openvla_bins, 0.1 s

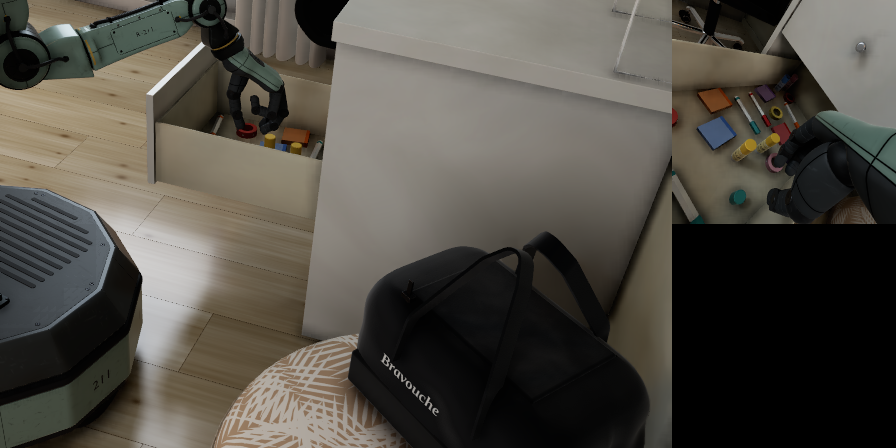R -169 -205 1701, -18 86 48, 96 5 27, 29, tips 20 32 148, 31 81 150, 8 81 150, -13 49 79. Camera 1271, 11 -81 -58

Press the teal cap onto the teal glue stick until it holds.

123 136 135 128 128 128 73 128 128 128 128 128 128 128 128 128 128 128 128
